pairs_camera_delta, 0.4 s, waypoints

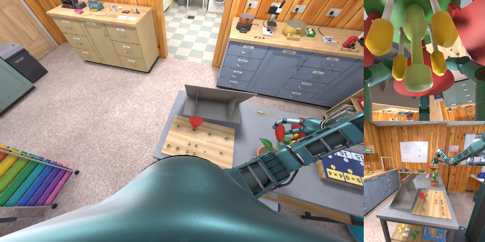R 449 61 594, -43 25 87, -87 14 -47, 71, tips 0 -44 152, 38 22 152, -38 22 152. Base. Camera 819, 0 -53 -85

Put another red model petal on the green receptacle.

position x=+0 y=+0 z=+0 rotation rx=+0.0 ry=+0.1 rz=+0.0 grip=+6 thumb thumb_x=+0 thumb_y=-3 thumb_z=+0 index index_x=+3 index_y=+2 index_z=+0 middle middle_x=-2 middle_y=+1 middle_z=+0 | base forward=+0 left=+0 turn_left=+0.0
